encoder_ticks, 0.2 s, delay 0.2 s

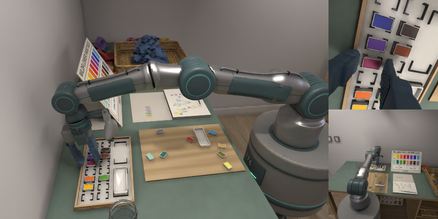R joints 3 74 30 0 88 -91, 757 -31 43, -21 1 -98, -98 3 21, 38. Torso joints 161. Base. Camera 651 634 671, -16 -82 -55, -98 17 4
2077,2886,2395,2050,3044,1014,38,161,0,0,2048

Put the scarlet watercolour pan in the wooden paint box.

2100,2695,2766,2068,2869,1089,30,161,0,0,2048
